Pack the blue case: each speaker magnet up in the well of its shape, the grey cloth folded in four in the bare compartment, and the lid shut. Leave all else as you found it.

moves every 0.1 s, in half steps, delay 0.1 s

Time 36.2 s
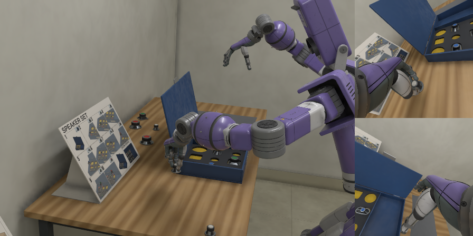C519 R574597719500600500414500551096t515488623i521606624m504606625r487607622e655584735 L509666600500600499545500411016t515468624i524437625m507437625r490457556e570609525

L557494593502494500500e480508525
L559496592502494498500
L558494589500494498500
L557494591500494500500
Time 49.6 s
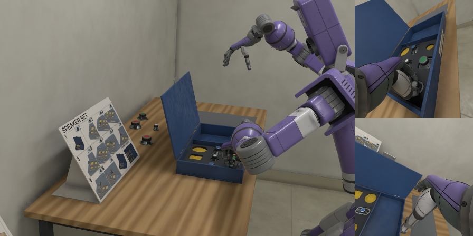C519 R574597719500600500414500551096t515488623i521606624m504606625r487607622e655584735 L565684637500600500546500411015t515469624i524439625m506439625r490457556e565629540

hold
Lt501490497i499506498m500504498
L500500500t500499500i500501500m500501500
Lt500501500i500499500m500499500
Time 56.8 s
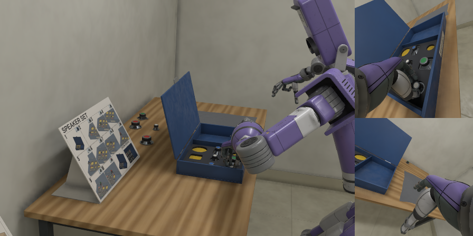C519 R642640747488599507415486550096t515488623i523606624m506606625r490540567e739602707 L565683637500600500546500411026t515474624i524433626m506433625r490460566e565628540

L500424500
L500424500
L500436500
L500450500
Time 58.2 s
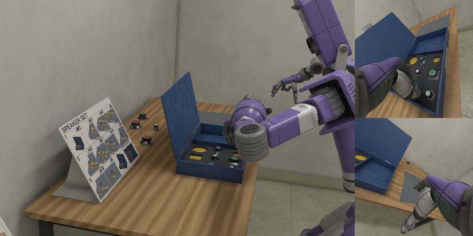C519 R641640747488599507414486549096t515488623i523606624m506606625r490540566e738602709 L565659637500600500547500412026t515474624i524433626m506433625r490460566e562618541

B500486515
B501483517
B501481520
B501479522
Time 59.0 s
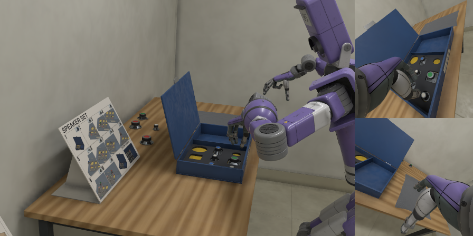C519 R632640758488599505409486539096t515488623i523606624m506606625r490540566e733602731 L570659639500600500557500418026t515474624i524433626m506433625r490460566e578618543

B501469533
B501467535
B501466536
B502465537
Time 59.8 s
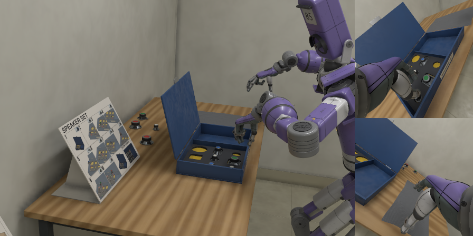C519 R615640772487599503403487521096t515488623i523606624m506606625r490540566e718602768 L577659644500600500572500430026t515474624i524433626m506433625r490460566e606618553

B502461542
B502460543
B502459544
B502459544
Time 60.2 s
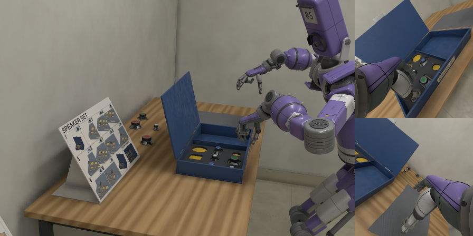C519 R601640781487599501401487507096t515488623i523606624m506606625r490540566e706602789 L582659648500600500581500441026t515474624i524433626m506433625r490460566e621618560

B502459543
B502459543
B502460543
B502461542
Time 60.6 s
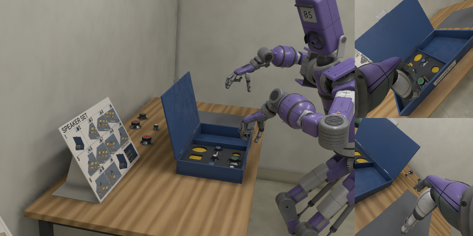C519 R587640787487599499401487494096t515488623i523606624m506606625r490540566e690602808 L585659653500600500588500452026t515474624i524433626m506433625r490460566e636618571

R500500500 B501461541
B501462540
B502462541
B502462540
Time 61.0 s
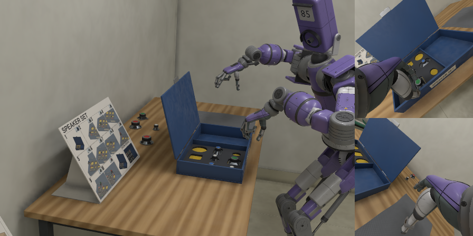C519 R574640791487599497403487482096t515488623i523606624m506606625r490540566e673602825 L588659657500600500593500463026t515474624i524433626m506433625r490460566e648618582

B502464538
B501466536
B501468535
B501469534
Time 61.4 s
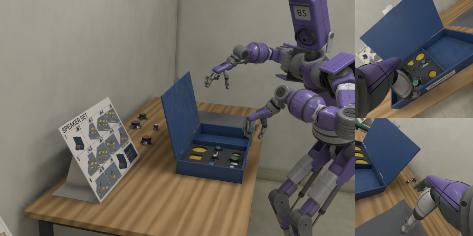C519 R562640793487599496405487472096t515488623i523606624m506606625r490540566e655602838 L590659662500600500596500473026t515474624i524433626m506433625r490460566e658618595

B501470532
B501472529
B501474527
B501476526
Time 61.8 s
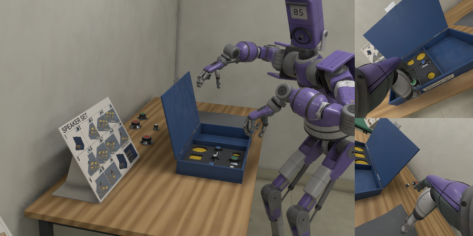C519 R551640793488599495408487463096t515488623i523606624m506606625r490540566e639602847 L591659666500600500598500482026t515474624i524433626m506433625r490460566e666618605

B501478523
B501481520
B500483518
B500485516
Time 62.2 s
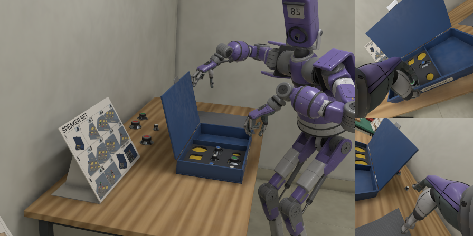C519 R541640793488599494412487455096t515488623i523606624m506606625r490540566e627602853 L592659669500600500600500491026t515474624i524433626m506433625r490460566e671618614

B500487514
B500490511
B500492508
B500495505
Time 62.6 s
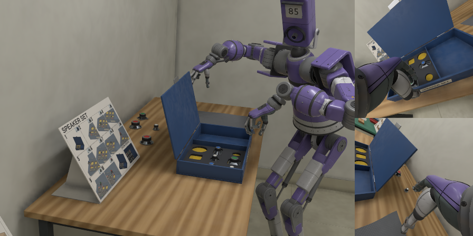C519 R537640793488599493413486452096t515488623i523606624m506606625r490540566e620602856 L593659671500600500600500494026t515474624i524433626m506433625r490460566e673618619

B500497503
hold
hold
hold
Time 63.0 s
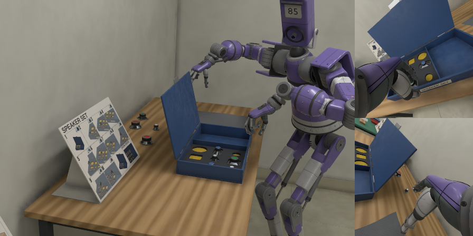C519 R535640793488599493414486451096t515488623i523606624m506606625r490540566e618602857 L593659671500600500600500496026t515474624i524433626m506433625r490460566e674618620

R475510504500504500500t500505501i500491501m500494500 L511500483502510502500
R446522512500510500500t500511501i500486501m500489500 L523500465501522506500
R421532517500514500500t500512501i501486500m500488500 L534502446501532508500
R410534519500516500500t500513500i501489500m500488500 L537500441503534508500
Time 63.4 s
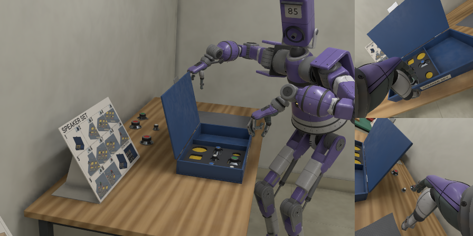C519 R528643794488599494412487455085t515496624i523594625m506598625r490540566e614601857 L596659667497600501599503485026t515474624i524433626m506433625r490460566e681615620

R402538520500516500500t500512500i500488500m500488500 L532500446503530508500
R402538520500516500500t500513500i500494500m500488500 L522500461501522508500
R402540522502518500500t500506500i500495500m500490500 L513500480
R402538520502518500500t500504500i500497500m500495500 L505500493
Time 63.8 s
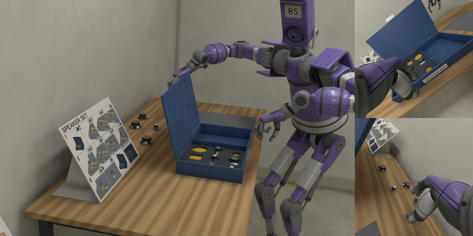C519 R510650798488599494408487464060t515509624i524582625m506585625r490540566e599599853 L601659657492600503594508467026t515474624i524433626m506433625r490460566e697606621

R404538520502518500500t500499500i500499500m501500500
R402538520500518502500t500508499i500496499m500496499r500500499
R402540520500518502500t500501500i500499500m500499500
R406542521502516502500t500506500i500497500m500496500
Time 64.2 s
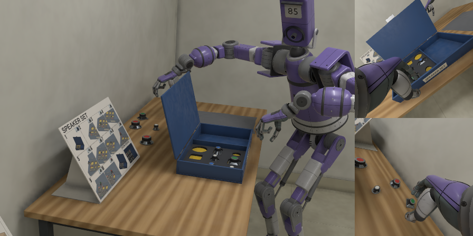C519 R487659803488599496403488478048t515515624i524579625m506579625r490540566e583599845 L602659656492600503594509466026t515474624i524433626m506433625r490460566e698606622

R410550519502518500500t500499500i500501500m500501500e425506434
R418556518500518500500r500500501
R433550515502514502500i500501500
R454546511502510502500
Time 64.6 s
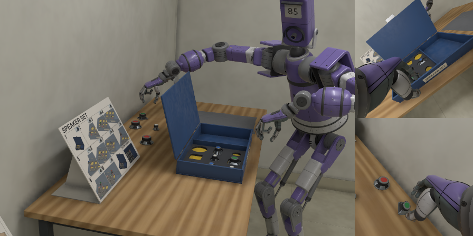C519 R470668806489599498401488488048t515516624i524579625m506578625r490540566e568600831 L602659656492600503594509466026t515474624i524433626m506433625r490460566e698606622

R471530508500508502500
R483518506
R492508501
R498504502
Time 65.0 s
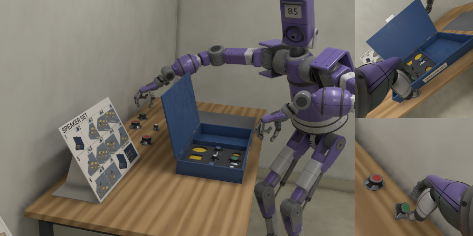C519 R463676808488599499401488494049t515515624i524579625m506579625r490540566e562604823 L602659656492600503594509466026t515474624i524433626m506433625r490460566e698606622

R500502500
hold
hold
R496526499
R492550499
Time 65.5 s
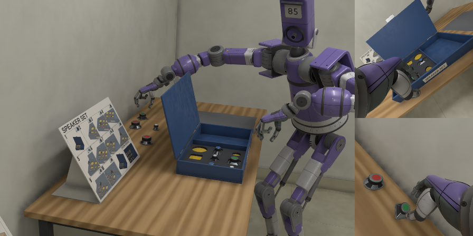C519 R463676808488599499401488494049t515515624i524579625m506579625r490540566e562605823 L602659656492600503594509466026t515474624i524433626m506433625r490460566e698606622

R492558499
R496548499502500500500t500503500i500498500m500498500
R500530500t500508500i500492500m500492500
R500514500t500512500i500488500m500489500
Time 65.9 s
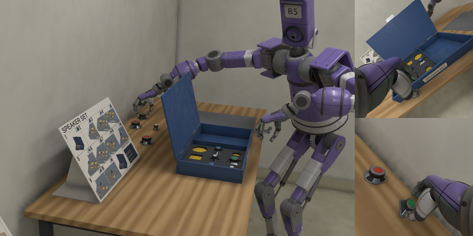C519 R462687808488599499401488493048t515515624i524578625m506579625r490540566e559611817 L602659656492600503594509466026t515474624i524433626m506433625r490460566e698606622

Rt500511500i500489500m500489500
R500502500t500503500i500499500m500499500r500500499
Rt501510498i499497499m500498499r500500497
Rt502518495i499494498m500494497
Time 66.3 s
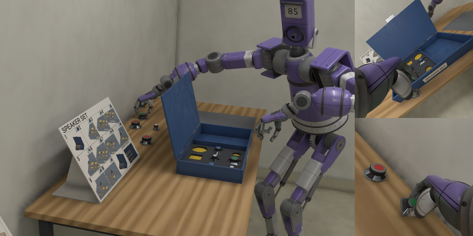C519 R462688808488599500401488493031t515523625i524569626m506569626r490540566e559613816 L602659656492600503594509466026t515474624i524433626m506433625r490460566e698606622

Ri499492498m500492497r500500497
Rt501518495i499489498m500490497r500500497
hold
Rr500500497
